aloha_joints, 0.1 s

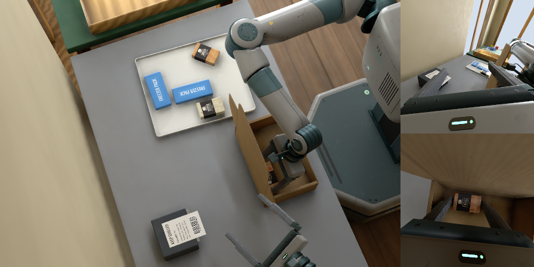R joints 98 0 -95 105 -105 89 106, 544 124 34, 37 -1 -93, -1 -100 1, 94. L joints 52 57 -29 96 -54 55 -27, 676 263 229, 39 -91 -14, -84 -41 36, 128. Torso joints 517. Base. Camera 856 575 1850, -8 -34 -94, -94 34 -4
[0.908, 0.994, -0.513, 1.679, -0.934, 0.961, -0.463, 1.00, 1.715, 0.004, -1.654, 1.838, -1.825, 1.561, 1.852, 0.74, 0.517, 0.000, 0.000, 0.000]

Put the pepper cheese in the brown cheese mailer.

[0.907, 0.994, -0.513, 1.680, -0.934, 0.961, -0.464, 1.00, 1.799, 0.014, -1.587, 1.824, -1.727, 1.597, 1.810, 0.74, 0.518, 0.000, 0.000, 0.000]
